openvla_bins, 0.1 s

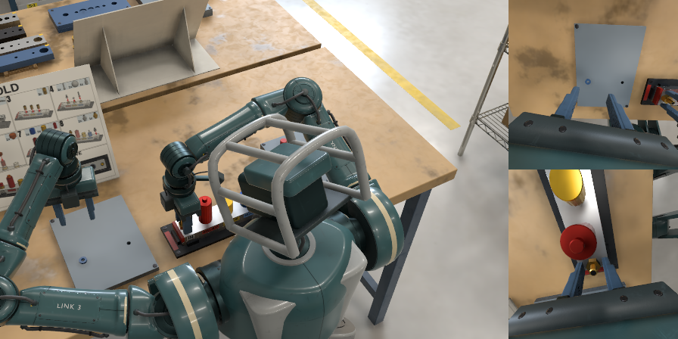R -166 125 1383, -3 70 72, 47 64 -61, 33. L -384 101 1271, -3 69 72, 95 -20 23, 50. Base. Camera 1138, 3 -70 -72

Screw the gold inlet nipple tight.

128 128 128 129 99 99 77 128 128 128 128 128 128 117 128 128 128
